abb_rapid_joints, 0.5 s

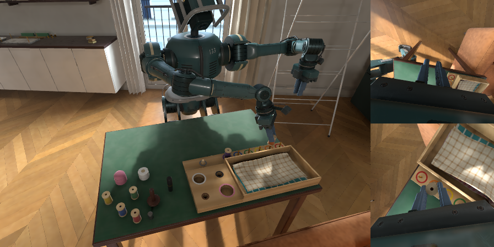R joints 94 -15 -101 65 -96 61 37, 472 223 80, 27 30 -91, 73 -68 0, 26. L joints 110 93 -91 119 98 -106 -62, 320 424 184, 1 1 -100, 100 1 1, 16. Torso joints 287. Base. Camera 1037 -274 666, -78 16 -61, 23 97 -3
T_ROB_R: MoveAbsJ [93.6,-15.5,-101.1,65.4,-96.1,60.8,37.4], vmax, fine, tool0;
T_ROB_R: g_MoveTo 25.6;
T_ROB_L: MoveAbsJ [109.5,92.7,-90.8,119.4,98.0,-106.3,-61.7], vmax, fine, tool0;
T_ROB_L: g_MoveTo 15.9;
Set_torso [287.0];
Set_base [0.0,0.0,0.0];

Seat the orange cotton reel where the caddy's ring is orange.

T_ROB_R: MoveAbsJ [92.9,-15.5,-101.6,65.2,-96.5,60.3,37.5], vmax, fine, tool0;
T_ROB_R: g_MoveTo 22.6;
Set_base [0.1,-0.1,0.0];
